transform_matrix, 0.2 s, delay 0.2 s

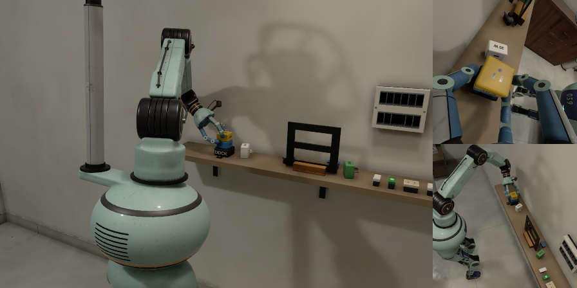R 478 96 82, -3 -77 -64, -100 1 4, 49, tips 0 -59 147, 15 11 146, -16 11 146. Base. Camera -827 -667 533, 82 49 -30, 51 -86 -1
matrix: 0.027 -0.999 -0.035 0.478 -0.637 0.009 -0.771 0.096 0.770 0.043 -0.636 0.082; gripper: 0.049; thumb: 0.000 -0.059 0.147; index: 0.015 0.011 0.146; middle: -0.016 0.011 0.146
base: 0.000 0.000 0.000

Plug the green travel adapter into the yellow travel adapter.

matrix: 0.023 -0.999 -0.034 0.480 -0.635 0.012 -0.772 0.096 0.772 0.039 -0.634 0.082; gripper: 0.072; thumb: 0.000 -0.071 0.146; index: 0.024 0.016 0.146; middle: -0.024 0.016 0.146
